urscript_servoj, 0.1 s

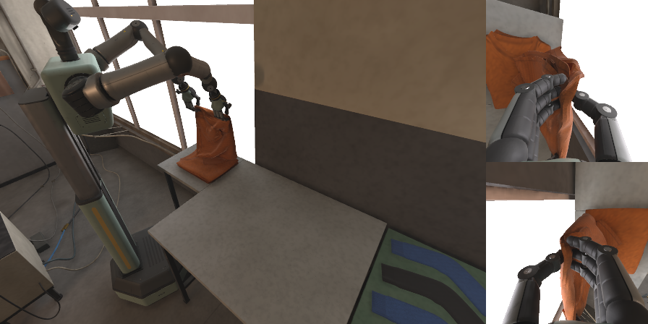R joints 109 22 -121 90 -48 0 -44, 675 -76 361, 38 18 -91, -83 -37 -42, 3, tips 0 -8 143, 23 9 145, 0 13 147, -23 10 145. L joints 117 19 -126 109 -65 -8 20, 582 144 361, 40 17 -90, 82 37 43, 5, tips 0 8 143, 23 -10 145, 0 -14 147, -23 -10 145. Torso joints 934. Base. Camera 178 -1197 924, 38 71 -59, 87 -49 -4
servoj([1.9073, 0.3872, -2.1163, 1.5720, -0.8328, 0.0041, -0.7728]) # right
rq_move(249) # right
set_thumb([0.000, -0.008, 0.143]) # right
set_index([0.023, 0.009, 0.145]) # right
set_middle([0.000, 0.013, 0.147]) # right
set_ring([-0.023, 0.010, 0.145]) # right
servoj([2.0450, 0.3234, -2.2027, 1.9042, -1.1385, -0.1452, 0.3547]) # left
rq_move(244) # left
set_thumb([0.000, 0.008, 0.143]) # left
set_index([0.023, -0.010, 0.145]) # left
set_middle([0.000, -0.014, 0.147]) # left
set_ring([-0.023, -0.010, 0.145]) # left
set_torso([0.934])
set_base([0.000, 0.000, 0.0000])

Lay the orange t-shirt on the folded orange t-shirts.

servoj([1.8610, 0.3410, -2.1277, 1.4832, -0.7992, 0.0062, -0.8012]) # right
rq_move(255) # right
set_thumb([0.000, -0.001, 0.140]) # right
set_index([0.023, 0.007, 0.144]) # right
set_middle([0.000, 0.006, 0.145]) # right
set_ring([-0.023, 0.007, 0.145]) # right
servoj([1.9701, 0.3455, -2.1840, 1.8385, -1.1449, -0.2020, 0.2867]) # left
rq_move(255) # left
set_thumb([0.000, 0.002, 0.140]) # left
set_index([0.023, -0.009, 0.144]) # left
set_middle([0.000, -0.009, 0.145]) # left
set_ring([-0.023, -0.008, 0.145]) # left
